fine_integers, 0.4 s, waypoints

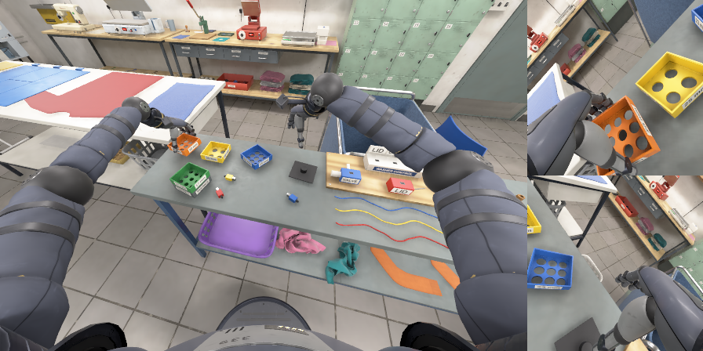R 653 -115 1013, -1 -1 -100, 98 19 -1, 96, tips 15 -12 123, 21 106 124, 4 106 125, -13 107 122, -28 104 102. L 735 338 915, -1 0 -100, -89 46 1, 93, tips 15 8 124, 21 -99 124, 4 -101 125, -12 -100 122, -28 -94 107. Camera 129 0 1387, 66 0 -75, 0 -100 0
65301,-11476,101296,-19999,-24220,116,9600,1495,-1204,12306,2111,10565,12424,395,10633,12532,-1254,10669,12162,-2815,10436,10223,73536,33765,91458,16285,-26824,-80,9261,1503,764,12435,2117,-9935,12433,402,-10058,12524,-1222,-10021,12167,-2802,-9441,10731

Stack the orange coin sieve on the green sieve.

65243,-11504,101347,-20003,-24224,103,9600,1492,-1200,12307,2112,10562,12425,393,10631,12533,-1256,10666,12164,-2816,10434,10224,73516,33806,93010,16290,-26820,-76,7794,1514,-998,12736,2018,-8541,12629,397,-9736,12598,-1222,-9825,12167,-2802,-9438,10747
